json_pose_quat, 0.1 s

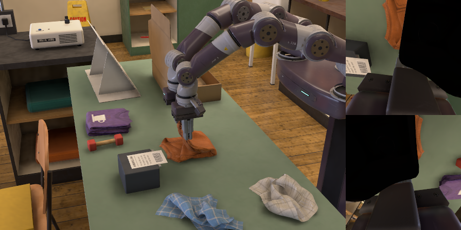R 576 -58 97, -2 -1 -100, 100 1 -2, 3. L 576 62 95, -2 1 -100, -100 -1 2, 3. Base. Camera 936 1232 815, -23 -86 -47, -97 26 -1
{"right": {"position": [0.576, -0.058, 0.097], "rotation": [0.004, -0.703, -0.711, 0.012], "gripper": 0.003}, "left": {"position": [0.576, 0.062, 0.095], "rotation": [0.005, 0.710, -0.704, -0.011], "gripper": 0.003}, "base": [0.000, 0.000, 0.000]}

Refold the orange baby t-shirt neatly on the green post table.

{"right": {"position": [0.585, -0.057, 0.077], "rotation": [0.003, -0.704, -0.711, 0.009]}, "left": {"position": [0.586, 0.062, 0.076], "rotation": [0.003, 0.710, -0.704, -0.009], "gripper": 0.004}, "base": [0.000, 0.000, 0.001]}
